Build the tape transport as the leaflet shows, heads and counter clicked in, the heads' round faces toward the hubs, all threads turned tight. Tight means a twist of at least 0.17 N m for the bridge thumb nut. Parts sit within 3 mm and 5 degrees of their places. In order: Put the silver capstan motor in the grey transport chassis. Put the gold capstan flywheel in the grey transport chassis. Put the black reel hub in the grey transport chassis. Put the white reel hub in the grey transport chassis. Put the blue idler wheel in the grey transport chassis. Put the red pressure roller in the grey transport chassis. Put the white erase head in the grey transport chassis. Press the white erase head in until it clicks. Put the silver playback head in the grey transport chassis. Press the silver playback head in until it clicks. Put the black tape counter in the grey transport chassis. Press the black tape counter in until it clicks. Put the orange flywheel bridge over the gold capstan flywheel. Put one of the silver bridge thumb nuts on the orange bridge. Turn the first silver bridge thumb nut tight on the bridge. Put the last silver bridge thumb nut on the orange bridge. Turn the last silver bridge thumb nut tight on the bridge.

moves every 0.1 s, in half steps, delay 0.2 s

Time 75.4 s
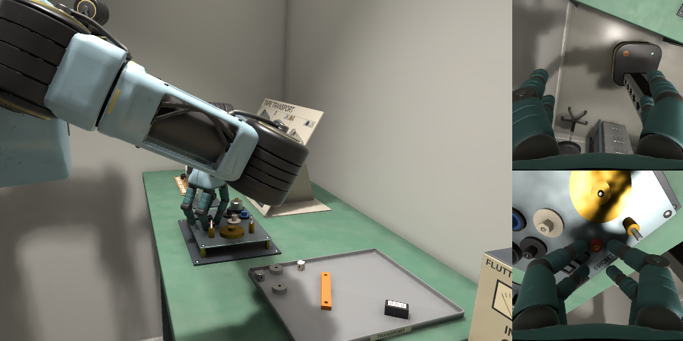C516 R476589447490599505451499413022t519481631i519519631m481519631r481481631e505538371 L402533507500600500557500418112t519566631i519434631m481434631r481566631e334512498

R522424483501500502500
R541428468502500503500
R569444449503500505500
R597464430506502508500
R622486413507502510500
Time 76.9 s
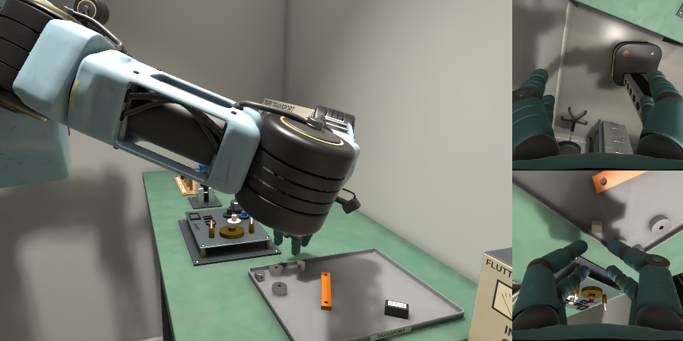C516 R521587416477596513450500414022t519481631i519519631m481519631r481481631e510532336 L402533507500600500557500418112t519566631i519434631m481434631r481566631e334512498

hold
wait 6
R497502495502496499500
R494504492502494499500
R494514492
R496524493500496500500
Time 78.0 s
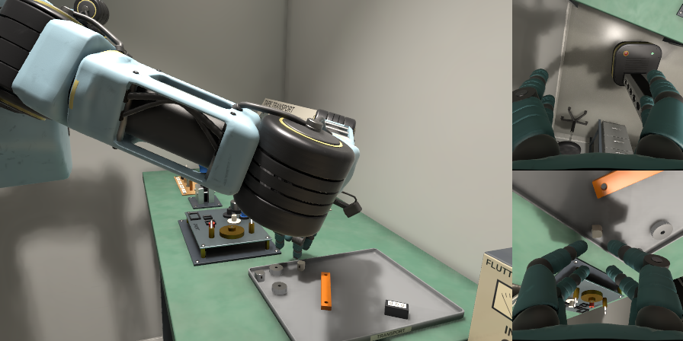C516 R521588416478597513450500414022t519481631i519519631m481519631r481481631e510532336 L402533507500600500557500418112t519566631i519434631m481434631r481566631e334512498

R498526497
R499522498
R499514498
hold
hold
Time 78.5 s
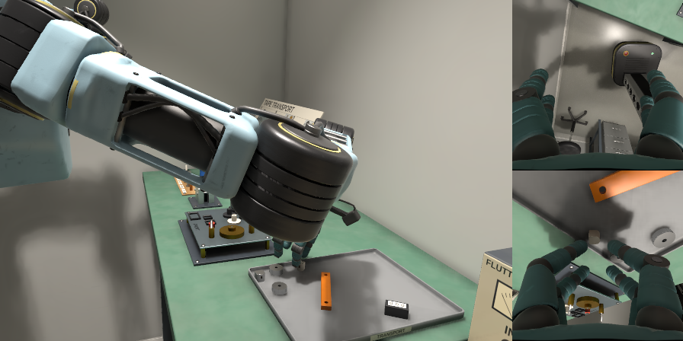C516 R521592415478597512452500412022t519481631i519519631m481519631r481481631e509534336 L402533507500600500557500418112t519566631i519434631m481434631r481566631e334512498

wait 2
R498500497
R497500492
R494500487
R491498482
R488498479
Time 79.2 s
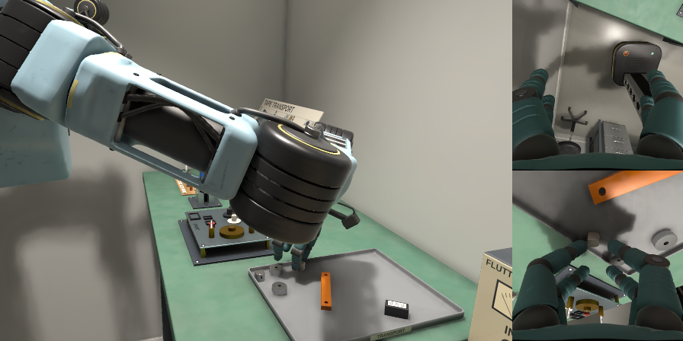C516 R521593415478597512452500412022t519481631i519519631m481519631r481481631e509534335 L402533507500600500557500418112t519566631i519434631m481434631r481566631e334512498

R488498479
R491500482
R494500487
hold
R499500498
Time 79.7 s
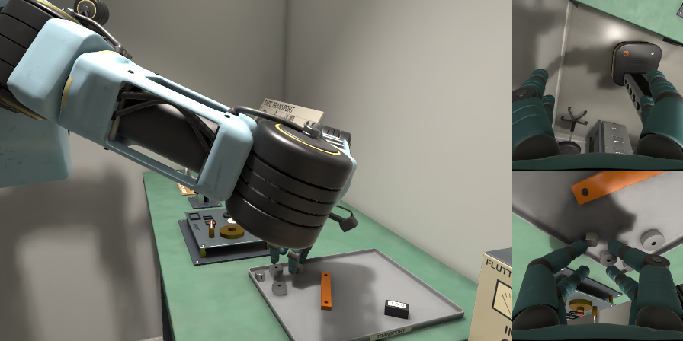C516 R519593411478597513452500412022t519481631i519519631m481519631r481481631e508533332 L402533507500600500557500418112t519566631i519434631m481434631r481566631e334512498

hold
hold
hold
R502498503501496502500
R503500505501492502500
R503504505
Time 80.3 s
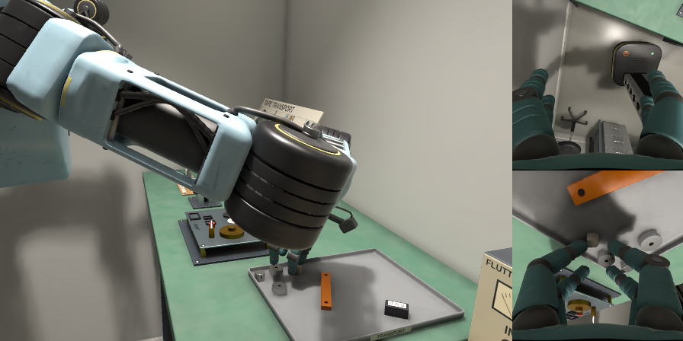C516 R519593411478597512452500412022t519481631i519519631m481519631r481481631e508533331 L402533507500600500557500418112t519566631i519434631m481434631r481566631e334512498

R502510503500494500500
hold
hold
hold
hold
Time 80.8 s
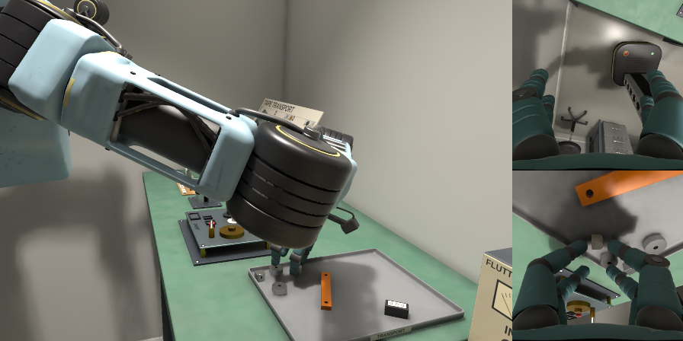C516 R519594412476596512456500410022t519481631i519519631m481519631r481481631e508534333 L402533507500600500557500418112t519566631i519434631m481434631r481566631e334512498

R499500498t500504500i500495500m500495500r500505500
hold
Rr500505500
Rt500504500i500495500m500495500r500505500
Ri500495500m500495500r500505500
Rt500504500i500495500m500495500r500505500
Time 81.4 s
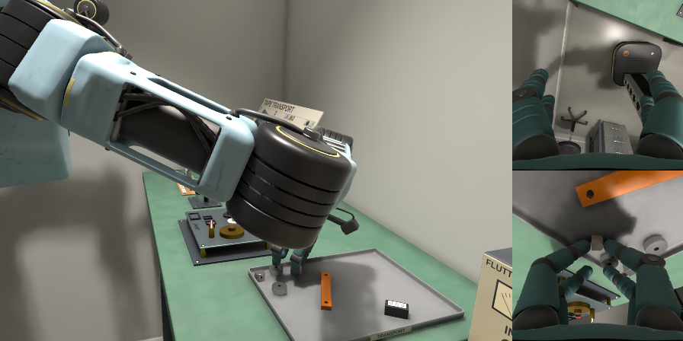C516 R519594412476596512456500410014t519485631i519515631m481514631r481486631e508534333 L402533507500600500557500418112t519566631i519434631m481434631r481566631e334512498

Rt500499500i500501500m500495500r500505500
Rm500495500r500505500
Rm500495500r500505500
Rt500502499i500495498m500498499r500502499
Rt500506498i500489496m500493496r500507496
Rt500509497i500484494m500488493r500512493
